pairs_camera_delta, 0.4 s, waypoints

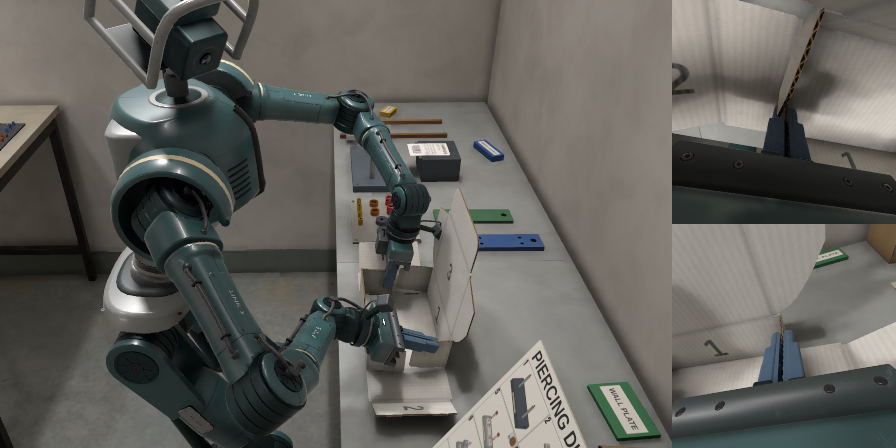R 175 223 1166, 93 27 27, 8 56 -82, 2. L 113 124 1368, -17 83 53, 1 54 -84, 2. Base. Camera 889, 0 -84 -55

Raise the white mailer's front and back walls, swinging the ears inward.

R: position x=-3 y=-1 z=+4 rotation rx=+0.4 ry=+1.9 rz=-0.5 grip=-2 | L: position x=+0 y=+4 z=+2 rotation rx=+0.1 ry=+0.0 rz=-0.8 grip=+1 | base forward=+0 left=+0 turn_left=+0.0
